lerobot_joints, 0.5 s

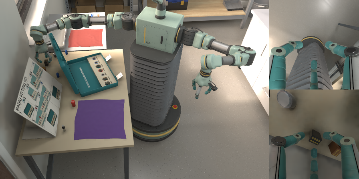R joints 80 74 -80 41 -126 107 86, 384 -738 53, -1 0 -100, 89 45 0, 52, tips 0 -35 146, 29 17 146, -29 17 146. L joints 110 77 -94 124 -121 124 -2, 354 385 174, 0 0 -100, 100 -10 0, 64, tips 0 40 147, 35 -20 147, -34 -20 147. Torso joints 296. Base. Camera 1424 418 1259, -63 -26 -73, -40 92 2
{"right_j1.pos": 79.7, "right_j2.pos": 74.2, "right_j3.pos": -79.9, "right_j4.pos": 41.0, "right_j5.pos": -126.0, "right_j6.pos": 107.1, "right_j7.pos": 85.8, "right_grip.pos": 37, "right_thumb_x.pos": 0.0, "right_thumb_y.pos": -34.5, "right_thumb_z.pos": 146.2, "right_index_x.pos": 29.2, "right_index_y.pos": 17.0, "right_index_z.pos": 146.5, "right_middle_x.pos": -29.3, "right_middle_y.pos": 17.0, "right_middle_z.pos": 146.5, "left_j1.pos": 110.2, "left_j2.pos": 77.3, "left_j3.pos": -94.4, "left_j4.pos": 123.7, "left_j5.pos": -121.3, "left_j6.pos": 124.4, "left_j7.pos": -1.8, "left_grip.pos": 45, "left_thumb_x.pos": 0.0, "left_thumb_y.pos": 39.9, "left_thumb_z.pos": 146.6, "left_index_x.pos": 34.5, "left_index_y.pos": -20.1, "left_index_z.pos": 146.9, "left_middle_x.pos": -34.4, "left_middle_y.pos": -20.1, "left_middle_z.pos": 146.9, "t1.pos": 295.6, "forward.pos": 0.0, "left.pos": 0.0, "turn_left.pos": 0.0}

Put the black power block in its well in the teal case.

{"right_j1.pos": 77.5, "right_j2.pos": 74.1, "right_j3.pos": -79.2, "right_j4.pos": 40.9, "right_j5.pos": -124.3, "right_j6.pos": 105.0, "right_j7.pos": 86.7, "right_grip.pos": 36, "right_thumb_x.pos": 0.0, "right_thumb_y.pos": -34.3, "right_thumb_z.pos": 146.8, "right_index_x.pos": 29.1, "right_index_y.pos": 17.0, "right_index_z.pos": 146.5, "right_middle_x.pos": -29.1, "right_middle_y.pos": 17.0, "right_middle_z.pos": 146.5, "left_j1.pos": 110.2, "left_j2.pos": 77.3, "left_j3.pos": -94.4, "left_j4.pos": 123.7, "left_j5.pos": -121.3, "left_j6.pos": 124.4, "left_j7.pos": -1.8, "left_grip.pos": 45, "left_thumb_x.pos": 0.0, "left_thumb_y.pos": 39.8, "left_thumb_z.pos": 146.6, "left_index_x.pos": 34.8, "left_index_y.pos": -20.4, "left_index_z.pos": 147.0, "left_middle_x.pos": -34.7, "left_middle_y.pos": -20.4, "left_middle_z.pos": 147.0, "t1.pos": 295.7, "forward.pos": 0.1, "left.pos": 0.0, "turn_left.pos": 0.0}
